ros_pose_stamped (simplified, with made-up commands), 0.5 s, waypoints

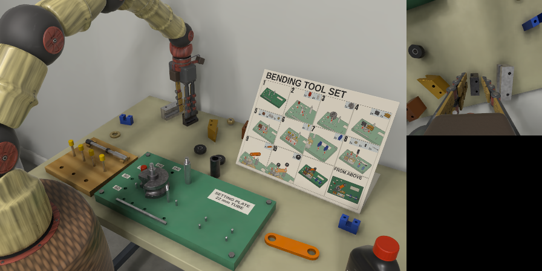R 714 325 70, 0 0 -100, -6 100 0, 38. Base. Camera -3 -655 754, 53 65 -55, 76 -65 -3
pose: {position: {x: 0.7141, y: 0.3248, z: 0.0699}, orientation: {x: 0.028, y: -1.000, z: 0.000, w: 0.000}}
gripper: {position: 0.0380}
base: {forward: 0.0000, left: 0.0000, turn_left: 0.000}

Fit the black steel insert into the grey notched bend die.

pose: {position: {x: 0.7143, y: 0.3248, z: 0.0428}, orientation: {x: 0.028, y: -1.000, z: -0.004, w: 0.000}}
gripper: {position: 0.0000}
